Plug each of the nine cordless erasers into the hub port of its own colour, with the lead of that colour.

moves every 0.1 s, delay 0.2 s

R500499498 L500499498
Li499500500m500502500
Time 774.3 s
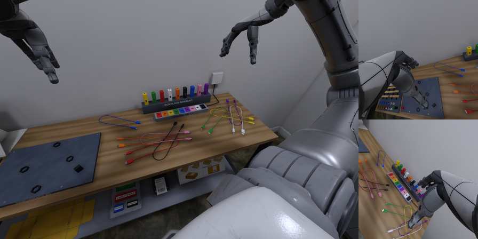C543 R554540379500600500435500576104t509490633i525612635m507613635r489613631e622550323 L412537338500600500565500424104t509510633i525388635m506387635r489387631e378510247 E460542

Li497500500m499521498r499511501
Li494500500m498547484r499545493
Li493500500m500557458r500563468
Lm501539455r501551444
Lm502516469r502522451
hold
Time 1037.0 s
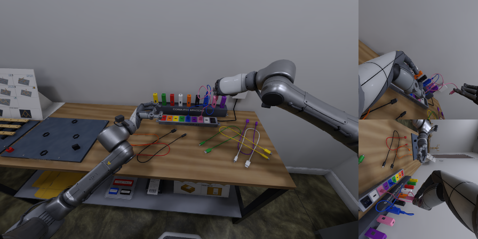C543 R547579382493564577400498493000t517542634i518559635m507549568r488547561e634572289 L479593365595508529529504404014t516471622i518428624m507453580r489457571e389631266 E504542

R514512551502509501500t502519493i503482493
R507517549501509501500t502521492i503480491
R500521540501508500500t502523491i504478490
R496522529501506500500t503526489i502475488
R495519517t503525489
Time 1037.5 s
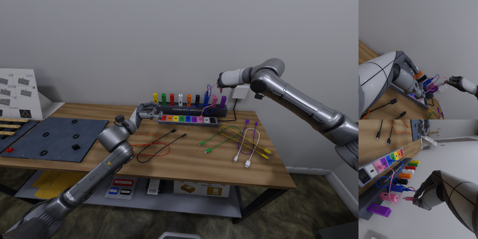C543 R555587408505563577400497509000t517543634i522558635m507548568r488547561e624576298 L479593365595508529529504404014t516471622i518428624m507453580r489457571e389631265 E504542

R495515509t502521491i501479490r500500499
R496508503t502518492
R498503500t502519492r501500500
Rt502520491i501480490
Rt502521491r500500501
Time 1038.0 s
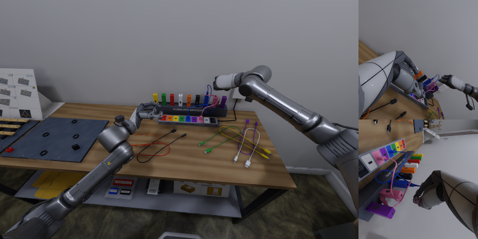C543 R553592413506563578401497510000t518546633i521556635m507548568r489547560e620580301 L479593365595508529529504404014t516471622i518428624m507453580r489457571e389631265 E504542

Rt502522490i502478489
Rt502522490
Rt504520491i503480490m500500499r500500499
Rt502511495i502489495m500501497r500501498
Rt500502498i500498499r500501498
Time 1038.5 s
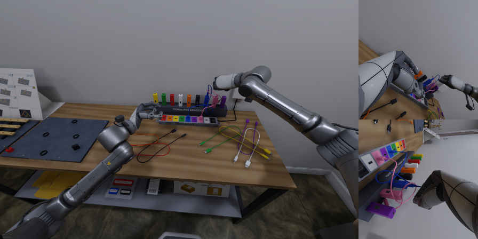C543 R553592412506562578401497510000t518546633i519556635m507549568r489547560e620580301 L479593365595508529529504404014t516471622i518428624m507453580r489457571e389631265 E504542

Rt500499499i500501500m500500501r500500499
Rm500499504r500498503
Rm500499505r500498504
Rt499495501i499503501m500498512r500497512
R501496494t498491501i498509501 Lt500497500i500503500
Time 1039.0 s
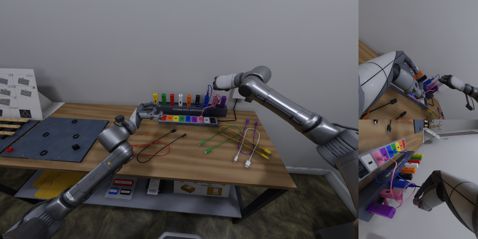C543 R553592412506562578401497510000t517543633i519558635m507548571r489545563e620580301 L479593365595508529529504404014t516471622i518428624m507453580r489457571e389631265 E504542

R501490484t498489501i498512501r500499506 Li500503499
R505487470500496500500t499490500i499511500 L501494499500500502500t500492498i501508497m500500498r500500498
R511486457499490499500t499494500 L503484500499501507500t500498500i500501500m500500501r500500501
R518490448498485498500 L508475502498501512500t500495499i500504499m499500500r501500500
R523495446497484498500i499501500 L514471505498502517500t500502501i500498502m500500501r500500501
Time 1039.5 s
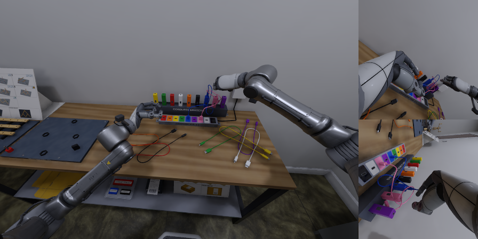C543 R555588402502563578400497504012t515530634i517571636m507547580r489543571e628578294 L480591365595511529528505404006t517465621i518433622m507453579r489457570e388629269 E504542

R525501446497484499500 L520472509498502519500
R526504448497486499500t500501500 L525476511498502520500
R527507448497488499500 L528480512498501521500
R527508449497489499500 L531483513498501521500e515449558
R525509453498492499500 L533486514499502521500
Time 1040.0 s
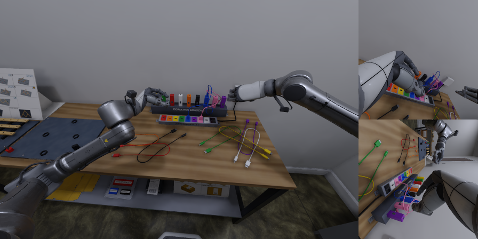C543 R567589375485565574402500480013t515530634i516572636m507547580r489543571e645569272 L490580370587542525523509403008t517467622i519431624m507453580r489457571e385607296 E504542

R521508461 L534489515499502520500
R516507470499498500500 L536491516499502520500
R511505479 L537493517500502520500
R507503487 L538496517500502520500
L539499518501502520500
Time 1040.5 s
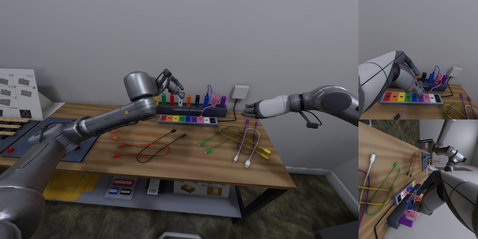C543 R577594357480567572404500473013t515530634i516572636m507547580r489543571e652564254 L509576380565573521515516402008t517467622i519431624m507453580r489457571e400585321 E504542

R500499497 L539500518501502520500e549465527
L539503518502501520500e552466523
L539505518502501520500e553469518
L539508518503502519500
L538511518503502519500
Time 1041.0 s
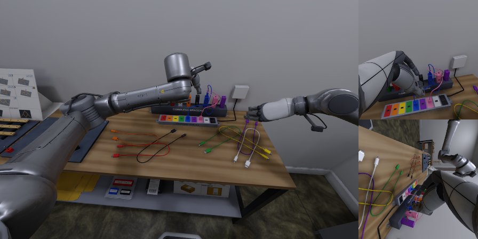C543 R577594356480567572404500473013t515530634i516572636m507547580r489543571e652563252 L528579389536591521505521402008t517467622i519431624m507453580r489457571e425567334 E504542

L537515518503502519500
L535520518503502519500
L533525518504501518500
L526528516504501514500e546498494
L516529513
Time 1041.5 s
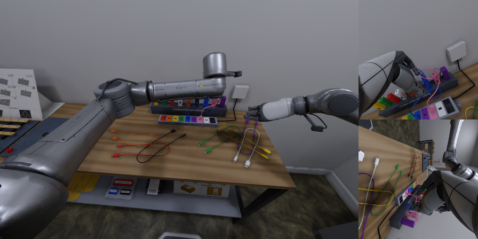C543 R577594356480567572404500473013t515530634i516572636m507547580r489543571e652563252 L544587399507597524495524403009t517467622i519431624m507453580r489457571e453559336 E504542

L506523509
L501513504
hold
hold
hold
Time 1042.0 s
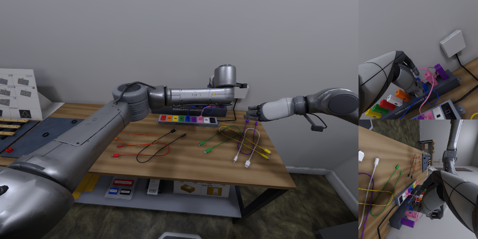C543 R577594356480567571404500472013t515530634i516572636m507547580r489543571e652563252 L548596403502597526493526404009t517467622i519431624m507453580r489457571e461561334 E504542

hold
hold
R498499499
hold
hold
hold
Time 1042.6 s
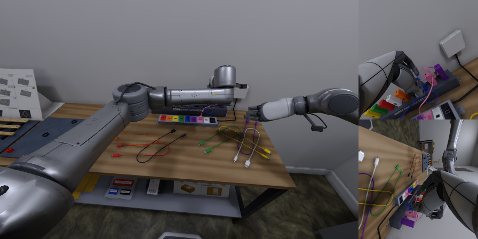C543 R577594356480567571404500472013t515530634i516572636m507547580r489543571e652563252 L548597403502597526493526404009t517467622i519431624m507453580r489457571e460561334 E504542

L499513503
L498526508
L498527508
L498518506500500500500
L499508502
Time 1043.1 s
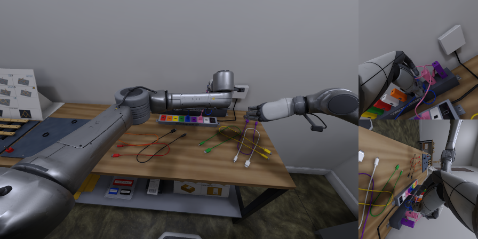C543 R577594356480567571404500472013t515530634i516572636m507547580r489543571e652563252 L548605406502597526493526404009t517467622i519431624m507453580r489457571e462566333 E504542

hold
Li499499500m499499501
hold
hold
Lt500499500i500501500
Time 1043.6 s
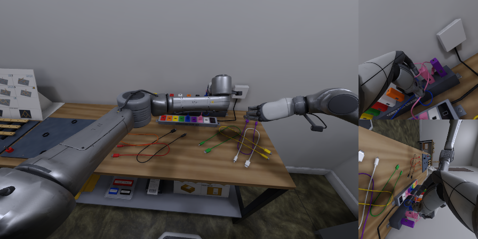C543 R577594356480567572404500472013t515530634i516572636m507547580r489543571e652563253 L548607406502597526493526404009t517467622i518431624m506453581r489457571e462567333 E504542

Lt501496500i501504500
Lt501495500i501505500
Lt501495500i500505500
Lt501495500i500505500
Lt501495500i500505500
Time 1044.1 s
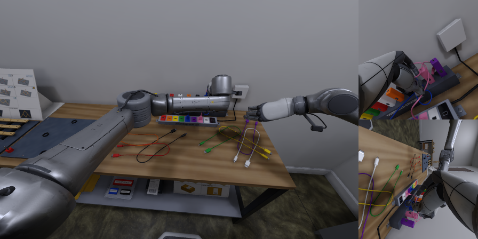C543 R577594356479567572404500472013t515530634i516572636m507547580r489543571e652563253 L548607406502597526493526404002t518463622i519435624m506453581r489457571e462567333 E504542

Lt501495500i501505500
Lt501495500i501505500
Lt501495500i501505499
Lt501495500i500506499
Lt501495500
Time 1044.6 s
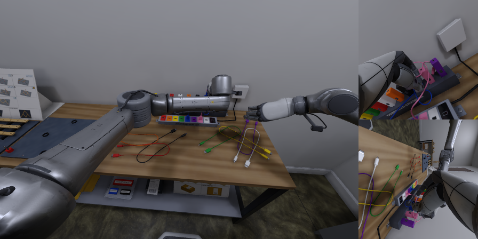C543 R577594356480567572404500472013t515530634i516572636m507547580r489543571e652563252 L548607406502597526493526404000t519456622i520441624m506453581r489457571e462567333 E504542

Lt500498499i500502498
Lt501493497i502507496m500500498r500500499
Lt501490495i502511494m501500496r500500497
Lt501488495i502512494
Lt501489496m500500497r500500497
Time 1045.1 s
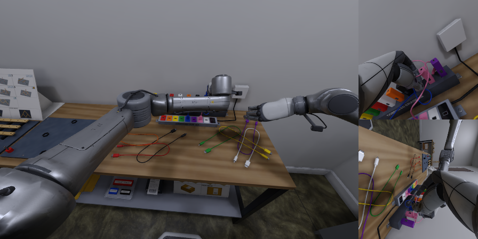C543 R577594356480567572404500472013t515530634i516572636m507547580r489543571e652563252 L548607406502597526493526404000t519453622i519443624m507453578r489457569e462567333 E504542

Lt501490497m500500497r500500497
Lt501490496m500500497r500500497
Lt501490496i502511494m500500497r500500497
Lt501489495m500500497r500499497
Lt501489496m500500497r500499497
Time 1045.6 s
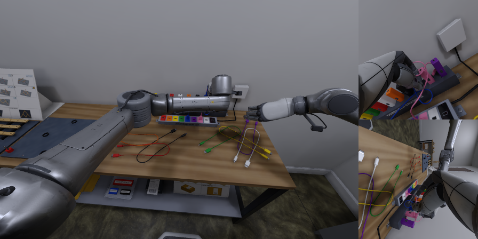C543 R577594356480567572404500472013t515530634i516572636m507547580r489543571e652563252 L548607406502597526493526404000t519453622i520443624m507453573r489456565e462567333 E504542

Lt501490496m500500497r500499497
L498498499t501490496m500500497r500499498
L498496499t501490496m500499497
L499493499t501490496r500498499
L499490499t501490496e503491501
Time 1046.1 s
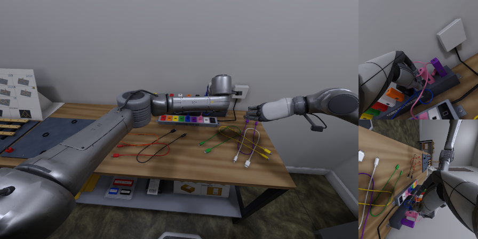C543 R577594356480567572404500472013t515530634i516572636m507547580r489543571e652563252 L548606406502597526493526404000t519453622i520443624m507452568r489455561e462567333 E504542

L499485500500501500500t501490496e501489501
L498480500t501490496
L497473501499501500500t501490496
L497462503499501500500t501490496
L497455505499502500500t501490496
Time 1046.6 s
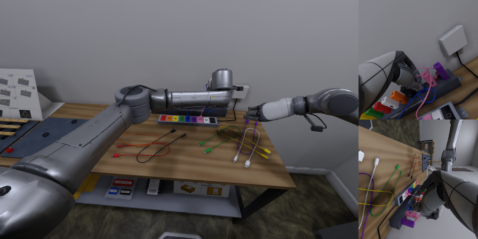C543 R577594356479567571404500472013t515530634i516572636m507547580r489543571e652563252 L548599407502597525492525404000t519453622i520443624m507451568r489453560e461562334 E504542

L496453504499502500500t501490496e502471501
L496453503499502500500t501490496
L496452501499502500500t501490496
L497457498498502500500t501490496
L497464495499502500500t501490496
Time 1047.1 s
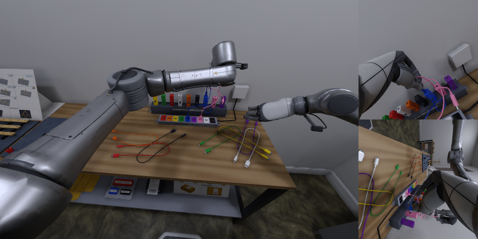C543 R577594356479567572404500472013t515530634i516572636m507547580r489543571e652563252 L546576409503597523489523403000t519453622i520443624m507451568r489453560e461548335 E504542

L498473491499502500500t501490496
L499479488499502500500t501490496
L500485487t501490496
L500490486t501490496e501492500
L501493487499501500500t501490496
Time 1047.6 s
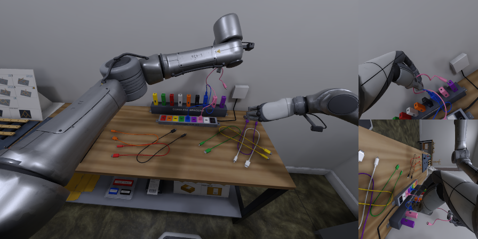C543 R577594356479567572404500472013t515530634i516572636m507547580r489543571e652563252 L546563405503598521485521403000t519453622i520443624m507451568r489453560e460541334 E504542

L500495489t501490496
L500498491t501490496
L499499494t501490496
L499499496t501490496
Lt501490496
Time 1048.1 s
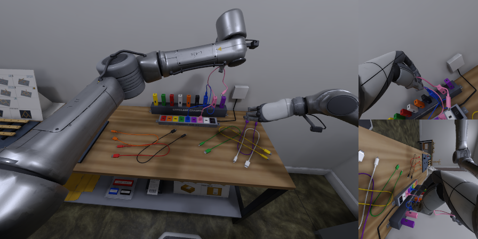C543 R577594356479567571404500472013t515530634i516572636m507547580r489543571e652563252 L547562400503598520484521403000t519453622i520443624m507451568r489453560e459540335 E504542

L499498498t501490496
Lt501490496
Lt501490496
Lt501490496
Lt501490496
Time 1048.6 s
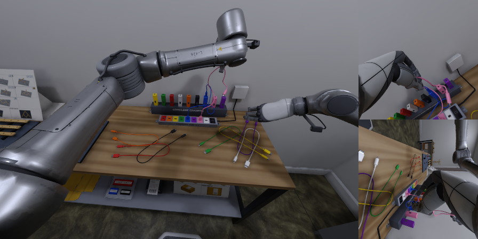C543 R577594356479567572404500472013t515530634i516572636m507547580r489543571e652563252 L547561400503598520484520403000t519453622i520443624m507451568r489453560e459540335 E504542

Lt501490496
Lt501490496
Lt501490496
Lt501490496
Lt501490496
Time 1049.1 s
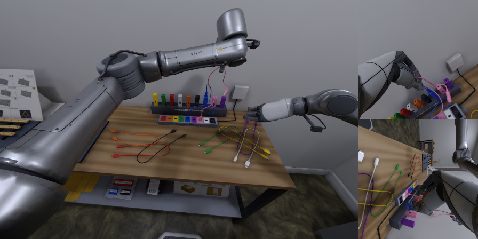C543 R577594356480567572404500472013t515530634i516572636m507547580r489543571e652563252 L547561400503598520484520403000t519453622i520443624m507451568r489453560e459540335 E504542

Lt501490496
Lt501490496
Lt501490496
Lt501490496
Lt501490496
Lt501490496
Lt501490496
Lt501490496
Lt501490496
Lt501490496
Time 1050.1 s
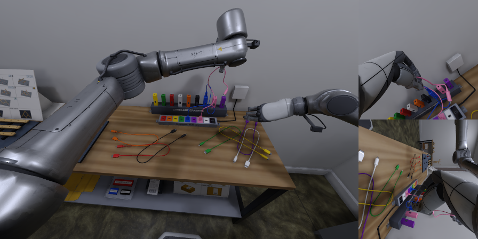C543 R577594356480567572404500472013t515530634i516572636m507547580r489543571e652563252 L547561400503598520484520403000t519453622i520443624m507451568r489453560e459540335 E504542

Lt501490496
Lt501490496
Lt501490496
Lt501490496
Lt501490496
Lt501490496
Lt501490496
Lt501490496
Lt501490496
Lt501490496
Lt501490496
Lt501490496
Lt501490496
Lt501490496
Lt501490496
Lt501490496
Lt501490496
Lt501490496
Lt501490496
Lt501490496
Lt501490496
Lt501490496
Lt501490496
Lt501490496
Lt501490496
Lt501490496
Lt501490496
Lt501490496
Lt501490496
Lt501490496
Lt501490496
R498494505499500501500 Lt501490496
R497486514497500503500 Lt501490496
R496477526493500506500 Lt501490496
R496470535490499509500 Lt501490496
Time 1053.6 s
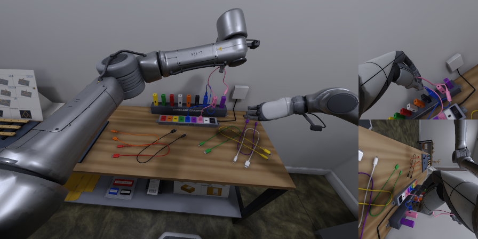C543 R576592358478568570404498472013t515530634i516572636m507547580r489543571e651564256 L547561400503598520484521403000t519453622i520443624m507451568r489453560e459540335 E504542

R495469538488498512500 Lt501490496
R494473535487498513500 Lt501490496
R493478530487498513500 Lt501490496
R493482525487499513500 Lt501490496
R493486521486499513500 Lt501490496
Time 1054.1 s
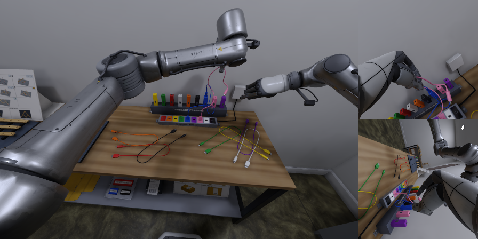C543 R573579376460575552409470473013t515530634i516572636m507547580r489543571e641568278 L547561400503598520484520403000t519453622i520443624m507451568r489453560e459540334 E504542

R493490519486499513500 Lt501490496
R492493517487498513500 Lt501490496
R492496515487498513500 Lt501490496
R491498513487499513500e480502524 Lt501490496
R490500512487499512500 Lt501490496
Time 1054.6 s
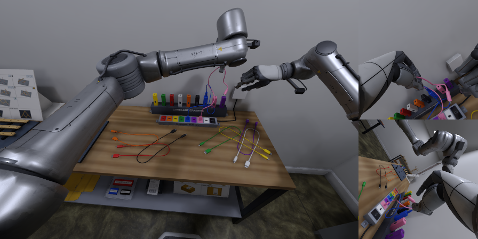C543 R569575385441574531420444481013t515530634i516572636m507547580r489543571e630570293 L547561400503598520484521403000t519453622i520443624m507451568r489453560e459540334 E504542

R490502510488499511500 Lt501490496
R490504508490499509500 Lt501490496
R489506506494499506500 Lt501490496
R487508504 Lt501490496
R487510503 Lt501490496
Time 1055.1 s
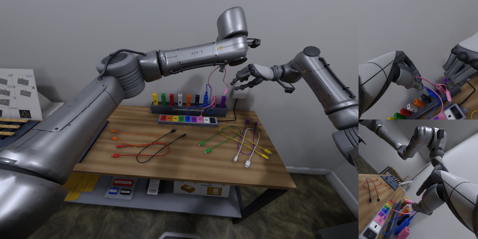C543 R564576389429568518430429490013t515530634i516572636m507547580r489543571e622572301 L547561400503598520484520403000t519453622i520443624m507451568r489453560e459539334 E504542

R488509502 Lt501490496
R492505501500501500500 Lt501490496
Lt501490496
R498499498500500500500 Lt501490496
Lt501490496
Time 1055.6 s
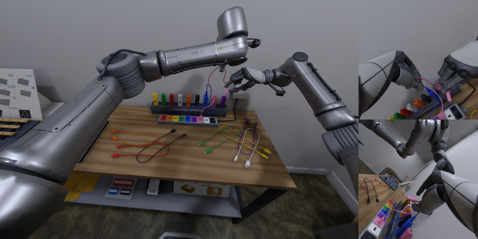C543 R560580391429568518430429491013t515530634i516572636m507547580r489543571e620574302 L547561400503598520484520403000t519453622i520443624m507451568r489453560e460539334 E504542

Lt501490496
Lt501490496
Lt501490496
Lt501490496
Lt501490496
Lt501490496
Lt501490496
Lt501490496
Lt501490496
Lt501490496
Lt501490496
Lt501490496
Lt501490496
Lt501490496
Lt501490496
Lt501490496
Lt501490496
Lt501490496
Lt501490496
Lt501490496
Lt501490496
Lt501490496
Lt501490496
Lt501490496
Lt501490496
Lt501490496
Lt501490496
Lt501490496
Lt501490496
Lt501490496
Lt501490496
Lt501490496
Lt501490496
Lt501490496
Lt501490496
Lt501490496
Lt501490496
Lt501490496
Lt501490496
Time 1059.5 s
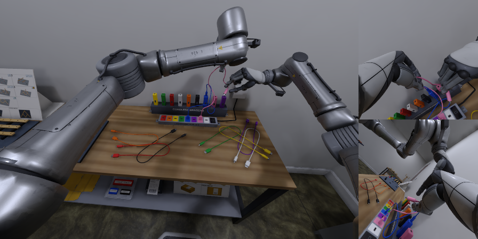C543 R560580391429568518430429491013t515530634i516572636m507547580r489543571e620574302 L547561400503598520484520403000t519453622i520443624m507451568r489453560e459539334 E504542

Lt501490496
Lt501490496
Lt501490496
Lt501490496
Lt501490496
Lt501490496
Lt501490496
Lt501490496
Lt501490496
R497499499499500500500t500502500i500497500 Lt501490496
R496501499496501500500i500496499 Lt501490496
R495503500494501501500t502510498i502489497m500500498r500500498 Lt501490496
R495504501493501501500t500501500i500499500m500500501r500500501 Lt501490496
R495502501495501500500t500502500i500498500m499500500r500500501 Lt501490496
Rt502510497i502490497m500500498r500501498 Lt501490496
R499499499500500500500t500498500i500501500m500500501r501500500 Lt501490496
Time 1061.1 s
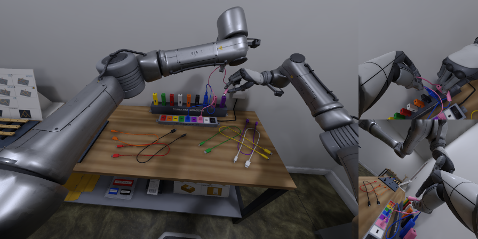C543 R558582391428568513431428497005t516536633i517566635m507547580r489543571e618575303 L547561400503598520484520403000t519453622i520443624m507451568r489453560e459539334 E504542

Rt499495502i499507502r500500501 Lt501490496
Rt499494502i498508502 Lt501490496
Rt500498501i499504501 Lt501490496
Ri500501500 Lt501490496
Lt501490496
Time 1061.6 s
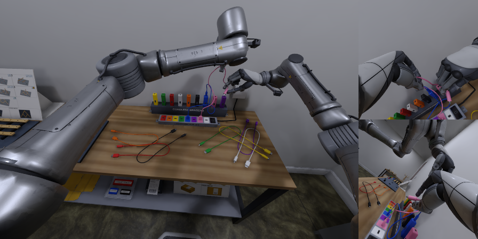C543 R558582391428568512431428498009t516533634i516570636m507547581r489544571e618575303 L547561400503598520484520403000t519453622i520443624m507451568r489453560e459539334 E504542

Lt501490496
Lt501490496
Lt501490496
Lt501490496
Lt501490496
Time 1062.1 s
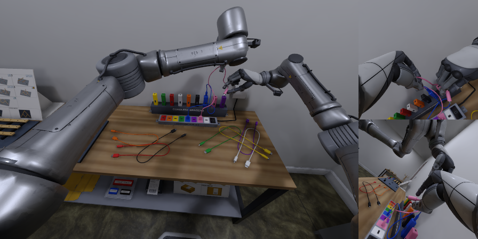C543 R558582391428568512431428498009t516533634i517570636m507547581r489544571e618575303 L547561400503598520484520403000t519453622i520443624m507451568r489453560e459539334 E504542

Lt501490496
Rt500502500i499499500 Lt501490496
R498499498t501505500i500495500 Lt501490496
Rt501505500 Lt501490496
R499499498499500500500t501505500i501495500 Lt501490496
Rt501504500i501495500 Lt501490496
Rt501504500i501495500 Lt501490496
Rt501506498i501493498m500500499r500500499 Lt501490496
Rt503513495i502486494m500500497r500500497 Lt501490496
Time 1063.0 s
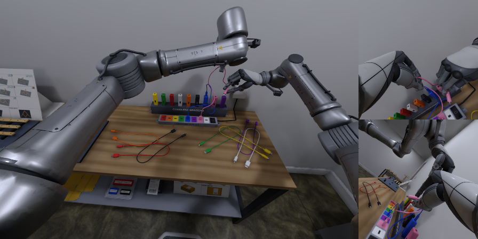C543 R558582391428568512431428499000t517539635i517564637m507547581r489544571e618575303 L547561400503598520484520403000t519453622i520443624m507451568r489453560e459539334 E504542

Rt504520492i503480491m500500496 Lt501490496
Rt502520492r500500497 Lt501490496
Rt502520493m500500497r500500497 Lt501490496
Rt502519493m500500497r500500497 Lt501490496
Rt502519493m500500497r500501497 Lt501490496
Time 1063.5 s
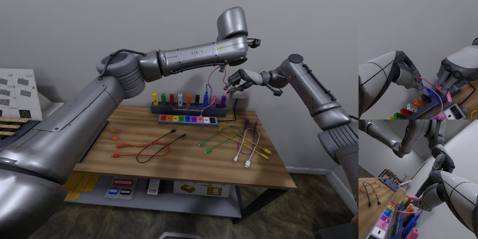C543 R558582391428568512431428499000t517540634i517562635m507547577r489544568e618575303 L547561400503598520484520403000t519453622i520443624m507451568r489453560e459539334 E504542

Rt502520493m500500497r500501497 Lt501490496
Rt502520493m500500497r500501497 Lt501490496
Rt502520493m500500497r500501497 Lt501490496
Rt502519492m500500497 Lt501490496
Rt502520492m500500497r500501498 Lt501490496
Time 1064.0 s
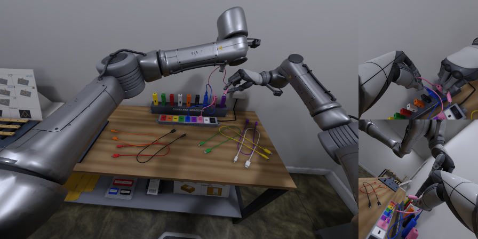C543 R558582391428568512431428499000t517540634i517562635m507547572r489545563e618575303 L547561400503598520484520403000t519453622i520443624m507451568r489453560e459539334 E504542

Rt502519492m500501498r500501499 Lt501490496
Rt502519493m500501498 Lt501490496
Rt502519493 Lt501490496
Rt502519493 Lt501490496
Rt502519493 Lt501490496
Rt502519493 Lt501490496
Rt502519493 Lt501490496
Rt502519493 Lt501490496
Rt502519493 Lt501490496
Rt502519493 Lt501490496
Rt502520493 Lt501490496
Rt502520493 Lt501490496
Rt502520493 Lt501490496
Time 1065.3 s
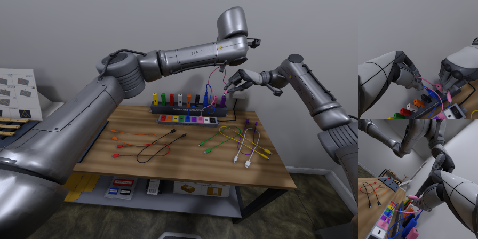C543 R558582391428568512431428499000t517540634i517562635m507548568r489546560e618575303 L547561400503598520484520403000t519453622i520443624m507451568r489453560e459539334 E504542

Rt502520493 Lt501490496
Rt502520493 Lt501490496
Rt502520492 Lt501490496
Rt502520492 Lt501490496
Rt502520492 Lt501490496
Rt502519493 Lt501490496
Rt502519493 Lt501490496
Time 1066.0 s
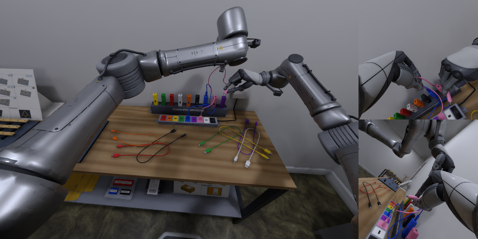C543 R558582391428568512431428499000t517540634i517562635m507548568r489546560e618575303 L547561400503598520484520403000t519453622i520443624m507451568r489453560e459539334 E504542

Rt502519493 Lt501490496
Rt502519493 Lt501490496
Rt502519493 Lt501490496
Rt502519493 Lt501490496
Rt502519493 Lt501490496
Rt501519493 Lt501490496
Rt501519492 Lt501490496
Rt501519492 Lt501490496
Rt501519493 Lt501490496
Rt501519493 Lt501490496
Rt501520493 Lt501490496
Rt501520493 Lt501490496
Rt501520493 Lt501490496
Rt501520493 Lt501490496
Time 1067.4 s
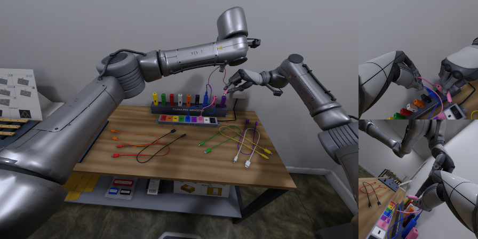C543 R558582391428568512431428499000t517540634i517562635m507548568r489546560e618575303 L547561400503598520484520403000t519453622i520443624m507451568r489453560e459539334 E504542

Rt501520493 Lt501490496
Rt501520492 Lt501490496
Rt501520492 Lt501490496
Rt501520492 Lt501490496
R497499501503502497500t501519493 L499501503500502500500t501490496
R495499505505503494500t501519493 L499504509499505501500t501490496
R493499509508505491500t501520493 L499507514498509501500t501490496
R491499510511506489500t501520493e503491500 L499509517497511501500t501490496
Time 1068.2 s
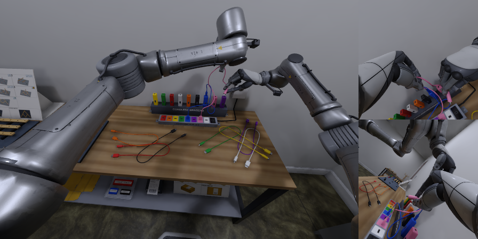C543 R557582393432571517427431497000t517540634i517562635m507548568r489546560e618574303 L547562402503598519480519404000t519453622i520443624m507451568r489453560e460540334 E504542

R491500509513507487500t501520492 L499509517497511500500t501490496
R492500509513508486500t501520492 L500507514498510500500t501490496
R493501508512508486500t501520492 L500505510499507500500t501490496
R493502507512507486500t501519493 L499503508499505500500t501490496
R493502507513507486500t501519493 L499501505t501490496
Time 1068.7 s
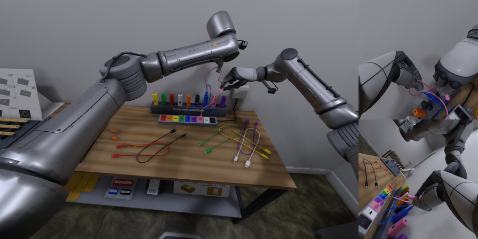C543 R555584399453579540413451495000t517540634i517562635m507548568r489546560e622570301 L548566410505599514464514408000t519453622i520443624m507451568r489453560e461541334 E504542

R493503507513507487500t501520492 L499500501500501500500t501490496
R494504506513508487500t501520492 L499499499t501490496
R494505506513507486500t501520492 Lt501490496
R494505506513507486500t501519493 Lt501490496
R494506507512507486500t501520493e501493500 Lt501490496
